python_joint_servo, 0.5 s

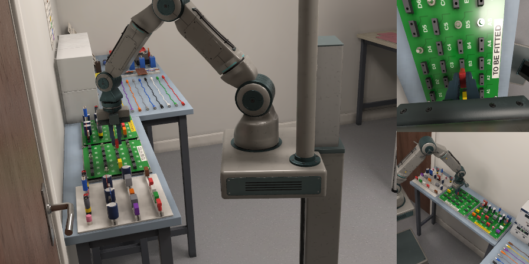R joints 10 36 -3 106 3 39 57, 551 -102 88, 0 0 -100, -95 -31 0, 11. Torso joints 575. Base. Camera 103 1454 725, 9 -93 -36, -100 -7 -6
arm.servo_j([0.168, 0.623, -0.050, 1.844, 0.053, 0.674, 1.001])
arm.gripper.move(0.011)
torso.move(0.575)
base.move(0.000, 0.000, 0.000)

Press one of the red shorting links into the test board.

arm.servo_j([0.175, 0.654, -0.051, 1.836, 0.054, 0.647, 0.992])
arm.gripper.move(0.000)
